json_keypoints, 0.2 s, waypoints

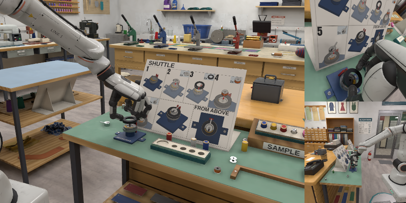R 532 -196 71, 5 3 -100, 42 -91 -1, 28, tips 21 33 158, 23 99 157, 9 64 90, -14 61 80, -31 59 73. Camera -317 -595 447, 89 33 -31, 35 -94 2
{"arm": {"points": [526.2, -200.2, 190.6, 522.3, -174.7, 71.0, 542.3, -218.0, 70.6], "thumb": [21.3, 32.7, 157.9], "index": [23.3, 99.4, 157.3], "middle": [8.7, 64.1, 90.1], "ring": [-14.2, 60.8, 80.2], "little": [-31.3, 59.0, 72.6]}}

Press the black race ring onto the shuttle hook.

{"arm": {"points": [525.7, -199.8, 187.4, 525.2, -182.2, 67.6, 538.8, -211.8, 67.6], "thumb": [24.3, 56.7, 148.9], "index": [27.3, 78.4, 148.2], "middle": [8.7, 64.1, 90.2], "ring": [-14.1, 60.8, 80.3], "little": [-30.4, 59.7, 71.8]}}
